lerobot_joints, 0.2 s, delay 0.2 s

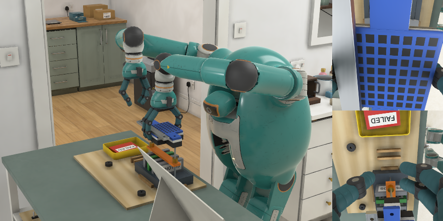R joints 99 60 -60 107 106 -103 -108, 415 -145 240, -1 0 -100, -100 1 1, 30, tips 0 -24 145, 12 23 146, -12 23 146. L joints 110 47 -80 105 104 -85 80, 413 42 181, 4 -1 -100, -100 2 -4, 95, tips 0 58 146, 12 -54 146, -12 -54 146. Torso joints 477. Base. Camera 1219 1401 797, -49 -81 -32, -86 52 0
{"right_j1.pos": 99.3, "right_j2.pos": 59.9, "right_j3.pos": -59.8, "right_j4.pos": 106.7, "right_j5.pos": 106.2, "right_j6.pos": -102.8, "right_j7.pos": -108.0, "right_grip.pos": 24, "right_thumb_x.pos": 0.0, "right_thumb_y.pos": -24.4, "right_thumb_z.pos": 145.2, "right_index_x.pos": 11.5, "right_index_y.pos": 23.1, "right_index_z.pos": 146.4, "right_middle_x.pos": -11.5, "right_middle_y.pos": 22.6, "right_middle_z.pos": 146.2, "left_j1.pos": 110.3, "left_j2.pos": 47.1, "left_j3.pos": -79.9, "left_j4.pos": 105.4, "left_j5.pos": 104.0, "left_j6.pos": -84.8, "left_j7.pos": 79.8, "left_grip.pos": 75, "left_thumb_x.pos": 0.0, "left_thumb_y.pos": 58.0, "left_thumb_z.pos": 145.6, "left_index_x.pos": 11.5, "left_index_y.pos": -54.4, "left_index_z.pos": 146.5, "left_middle_x.pos": -11.5, "left_middle_y.pos": -54.2, "left_middle_z.pos": 146.5, "t1.pos": 477.0, "forward.pos": 0.0, "left.pos": 0.0, "turn_left.pos": 0.0}

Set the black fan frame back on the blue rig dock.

{"right_j1.pos": 99.3, "right_j2.pos": 59.9, "right_j3.pos": -59.8, "right_j4.pos": 106.7, "right_j5.pos": 106.2, "right_j6.pos": -102.8, "right_j7.pos": -108.0, "right_grip.pos": 24, "right_thumb_x.pos": 0.0, "right_thumb_y.pos": -24.5, "right_thumb_z.pos": 145.1, "right_index_x.pos": 11.5, "right_index_y.pos": 23.2, "right_index_z.pos": 146.3, "right_middle_x.pos": -11.5, "right_middle_y.pos": 22.7, "right_middle_z.pos": 146.1, "left_j1.pos": 109.6, "left_j2.pos": 46.8, "left_j3.pos": -80.2, "left_j4.pos": 105.9, "left_j5.pos": 103.1, "left_j6.pos": -84.2, "left_j7.pos": 80.0, "left_grip.pos": 64, "left_thumb_x.pos": 0.0, "left_thumb_y.pos": 45.0, "left_thumb_z.pos": 146.5, "left_index_x.pos": 11.5, "left_index_y.pos": -45.4, "left_index_z.pos": 146.9, "left_middle_x.pos": -11.5, "left_middle_y.pos": -44.0, "left_middle_z.pos": 147.5, "t1.pos": 477.1, "forward.pos": 0.0, "left.pos": 0.0, "turn_left.pos": 0.0}
